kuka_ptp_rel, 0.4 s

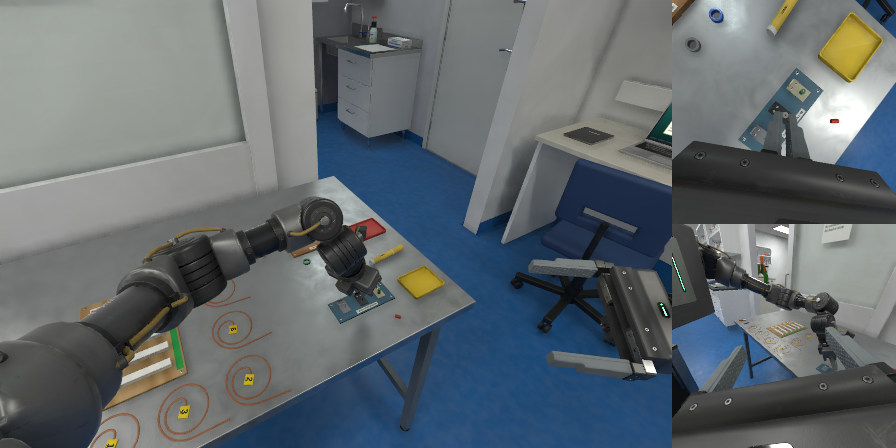R joints 51 39 -33 103 -61 39 -139, 482 -103 1131, -20 98 -7, 94 22 27, 110. L joints 62 26 -61 78 -74 -41 112, 663 196 858, 43 -7 -90, -20 -98 -1, 7. Torso joints 752. Camera 131 33 1463, 74 31 -60, 39 -92 0

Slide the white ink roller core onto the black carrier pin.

R: PTP_REL {A1 -0.03, A2 0.05, A3 0.00, A4 -0.06, A5 -0.01, A6 0.09, A7 -0.07}
L: PTP_REL {A1 -0.39, A2 -0.09, A3 -0.96, A4 -0.43, A5 1.62, A6 0.02, A7 -0.07}
L: GRIP(0.5)
